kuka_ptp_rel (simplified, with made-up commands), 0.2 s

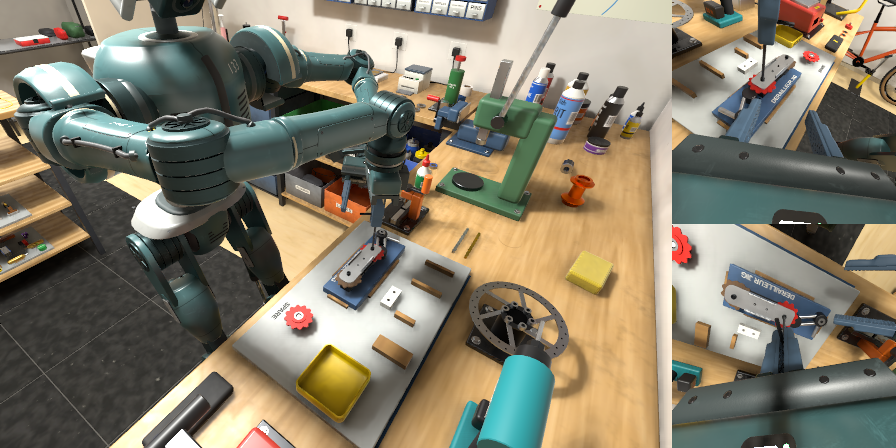R joints 98 0 -94 75 -81 88 -142, 457 75 145, 0 0 -100, -59 81 0, 3. L joints 51 78 -75 129 -71 20 -45, 383 140 98, 35 -81 -46, -92 -40 0, 60. Torso joints 445. Base. Camera 678 -404 557, -42 65 -64, 82 57 3

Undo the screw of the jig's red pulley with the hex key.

R: PTP_REL {A1 0.26, A2 0.27, A3 0.66, A4 0.29, A5 0.01, A6 0.52, A7 -6.35}
R: GRIP(0.3)
L: PTP_REL {A1 0.03, A2 0.05, A3 -0.04, A4 0.12, A5 -0.18, A6 -0.06, A7 0.16}
